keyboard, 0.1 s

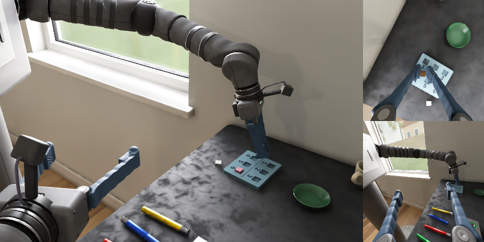R -142 294 416, 15 13 98, 99 -3 -15, 124. L 217 503 734, 30 95 -12, -35 -1 -94, 15. Camera 553, 0 49 87, 100 0 0

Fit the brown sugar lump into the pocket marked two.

L> f1 s7 e4 l1 x4
